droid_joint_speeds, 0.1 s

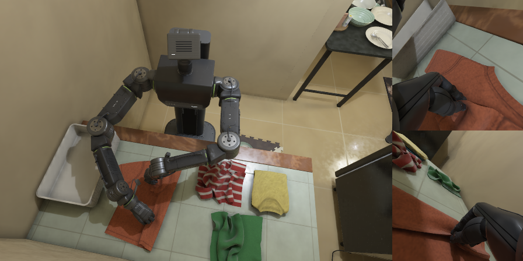R joints 82 31 -88 66 119 -36 -42, 669 -63 882, 17 29 -94, 49 80 34, 0, tips 10 32 106, 15 41 105, 4 42 107, -10 38 102, -23 40 91. L joints 94 8 -96 80 102 -67 -27, 493 -78 880, 6 30 -95, 8 95 30, 0, tips 13 -33 105, 21 -42 105, 2 -40 106, -11 -38 102, -23 -39 92. Torso joints 621. Base. Camera 752 119 1909, -46 -4 -89, -12 99 2

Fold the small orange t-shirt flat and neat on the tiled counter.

[-0.01, 0.02, 0.01, 0.03, -0.01, 0.00, 0.01, 0.99, 0.000, 0.000, 0.000, 0.000, 0.000, 0.000, 0.000, 0.000, 0.000, 0.000, 0.000, 0.000, 0.000, 0.000, 0.000, 0.00, 0.01, 0.00, 0.01, 0.00, 0.00, 0.00, 1.00, 0.000, 0.000, 0.000, 0.000, 0.000, 0.000, 0.000, 0.000, 0.000, 0.000, 0.000, 0.000, 0.000, 0.000, 0.000, 0.000, 0.000, 0.000, 0.00]
